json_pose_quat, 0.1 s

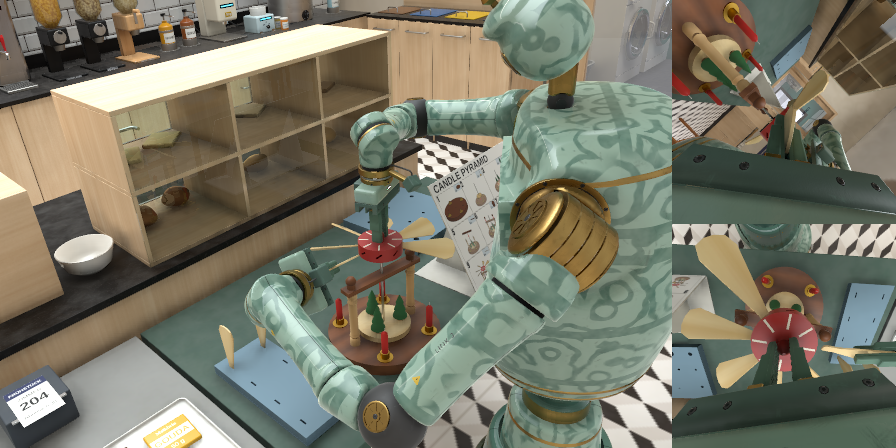R 361 -98 267, -1 0 -100, 22 98 0, 17. L 438 2 239, -20 -94 -28, 46 -34 82, 2. Base. Camera 129 901 853, 27 -84 -48, -96 -27 -7
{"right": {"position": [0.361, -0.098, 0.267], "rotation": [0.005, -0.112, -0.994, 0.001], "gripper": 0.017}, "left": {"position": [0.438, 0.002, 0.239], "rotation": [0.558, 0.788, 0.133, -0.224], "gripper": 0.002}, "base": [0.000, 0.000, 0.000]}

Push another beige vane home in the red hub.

{"right": {"gripper": 0.000}, "left": {"position": [0.437, 0.001, 0.239], "rotation": [0.557, 0.789, 0.135, -0.222], "gripper": 0.000}}
